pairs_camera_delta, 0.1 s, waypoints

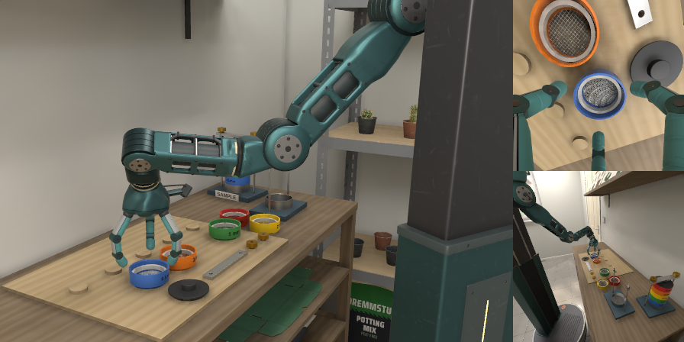R -221 169 1096, -1 97 25, 12 25 -96, 91, tips 0 -54 152, 47 27 152, -47 27 152. Base. Camera 509, 2 -97 -25

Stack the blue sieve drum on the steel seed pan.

position x=+1 y=+21 z=+5 grip=+1 thumb thumb_x=+0 thumb_y=+0 thumb_z=+0 index index_x=+0 index_y=+0 index_z=+0 middle middle_x=-1 middle_y=+0 middle_z=+0 | base forward=+0 left=+0 turn_left=+0.0
